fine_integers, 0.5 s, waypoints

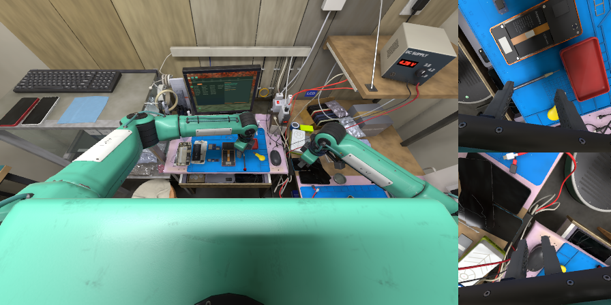R 421 -333 147, 1 1 -100, -68 74 0, 20. L 512 -71 98, 0 1 -100, 83 -55 0, 60. Base. Head 0 60. Camera 122 -3 766, 50 0 -87, 0 -100 0
42062,-33330,14656,-11393,29162,56,2002,51185,-7125,9760,-27627,-14801,-60,5962,0,0,0,-10,10491

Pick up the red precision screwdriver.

46667,-28134,15056,3380,31183,115,2002,48984,-8522,6760,-31276,-2192,-20,5962,-4,-49,-1,-70,10466
